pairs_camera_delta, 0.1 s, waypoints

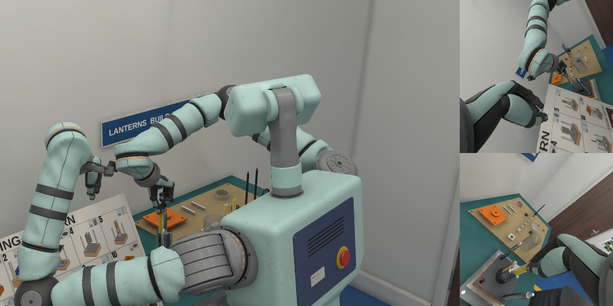R -173 141 1628, -5 91 40, 71 -25 65, 0, tips 13 34 105, 14 44 105, 6 37 55. L -295 84 1402, -4 84 54, -6 54 -84, 9, tips 13 -29 105, 18 -50 105, 4 -50 106. Base. Camera 957, 5 -92 -39

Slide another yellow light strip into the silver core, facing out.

R: position x=+0 y=+1 z=+0 grip=+1 thumb thumb_x=+0 thumb_y=+6 thumb_z=-2 index index_x=+1 index_y=-7 index_z=-3 middle middle_x=+0 middle_y=+0 middle_z=+0 | L: position x=+0 y=+0 z=+0 rotation rx=-0.1 ry=+0.0 rz=+0.1 grip=-1 thumb thumb_x=+0 thumb_y=+1 thumb_z=+0 index index_x=+0 index_y=+0 index_z=+0 middle middle_x=+0 middle_y=+0 middle_z=+0 | base forward=+0 left=+0 turn_left=+0.0
